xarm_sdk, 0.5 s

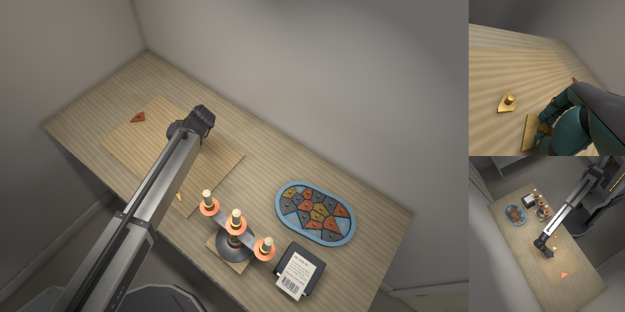R 645 445 33, 0 1 -100, -51 86 1, 20, tips 15 30 122, 24 65 123, 7 66 123, -8 31 78, -18 32 71. Base. Camera 414 -128 971, 33 36 -87, 74 -67 1
arm.set_servo_cartesian([644.8, 445.0, 32.6, 179.5, 0.2, -149.1])
arm.set_gripper_position(181)
arm.move_thumb(15.0, 30.4, 121.8)
arm.move_index(23.6, 64.9, 123.0)
arm.move_middle(6.7, 65.6, 123.2)
arm.move_ring(-8.2, 31.1, 78.0)
arm.move_little(-18.4, 31.9, 70.7)
base.move(0.0, 0.0, 0.0)

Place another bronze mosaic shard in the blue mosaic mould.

arm.set_servo_cartesian([644.8, 445.1, 33.0, 179.5, 0.2, -149.1])
arm.set_gripper_position(70)
arm.move_thumb(15.1, 36.2, 121.8)
arm.move_index(23.6, 59.9, 122.0)
arm.move_middle(6.7, 56.9, 122.8)
arm.move_ring(-8.2, 31.0, 77.7)
arm.move_little(-18.2, 32.2, 71.2)
base.move(0.0, 0.1, 0.0)
